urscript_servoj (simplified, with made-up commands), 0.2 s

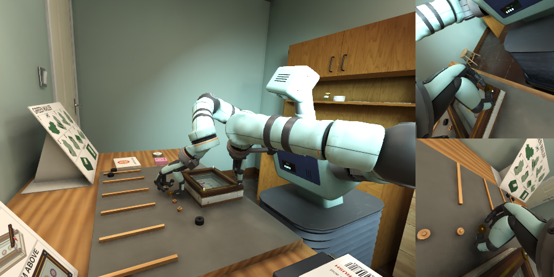R joints 134 36 -106 86 -128 103 -93, 628 -49 846, 0 0 -100, 73 -68 0, 17, tips 14 19 91, 14 60 92, 5 37 62. L joints 117 62 -77 112 -69 73 112, 440 33 894, 0 0 -100, 45 89 0, 7, tips 15 -24 91, 15 -51 92, 6 -36 55. Torso joints 85. Base. Camera 783 514 1131, -43 -88 -19, -90 43 5
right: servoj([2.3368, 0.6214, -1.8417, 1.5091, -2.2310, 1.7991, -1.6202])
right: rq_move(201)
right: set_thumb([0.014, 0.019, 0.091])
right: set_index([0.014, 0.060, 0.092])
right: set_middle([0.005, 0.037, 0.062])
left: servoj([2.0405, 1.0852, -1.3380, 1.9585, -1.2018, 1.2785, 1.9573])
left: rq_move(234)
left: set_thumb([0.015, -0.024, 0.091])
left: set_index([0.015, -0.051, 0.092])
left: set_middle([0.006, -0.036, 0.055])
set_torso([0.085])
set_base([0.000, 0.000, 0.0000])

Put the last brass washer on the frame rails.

right: servoj([2.3314, 0.6205, -1.8412, 1.5100, -2.2315, 1.7949, -1.6154])
right: rq_move(226)
right: set_thumb([0.015, 0.024, 0.091])
right: set_index([0.014, 0.056, 0.092])
right: set_middle([0.005, 0.037, 0.061])
left: servoj([2.0375, 1.0863, -1.3391, 1.9619, -1.2040, 1.2744, 1.9581])
left: rq_move(255)
left: set_thumb([0.015, -0.028, 0.089])
left: set_index([0.015, -0.046, 0.090])
set_base([0.000, 0.000, -0.0002])
